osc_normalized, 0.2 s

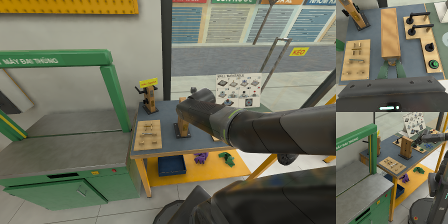R 288 339 189, 34 46 -82, 81 -59 0, 21. Base. Head 47 38. Camera -113 64 589, 54 58 -61, 73 -68 0

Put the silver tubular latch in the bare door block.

[0.000, 0.000, 0.000, -0.004, 0.006, -0.006, 0.60, 0.000, 0.000, 0.000, 0.000, 0.000]
